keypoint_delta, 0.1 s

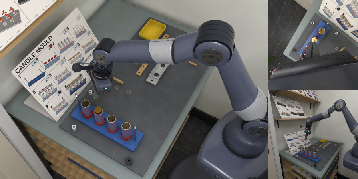R -135 932 603, -24 97 -9, -37 0 93, 2. Base. Camera 1166, 1 83 56, 100 -1 0

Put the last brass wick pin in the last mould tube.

R500507501498500504501500495 B500500500
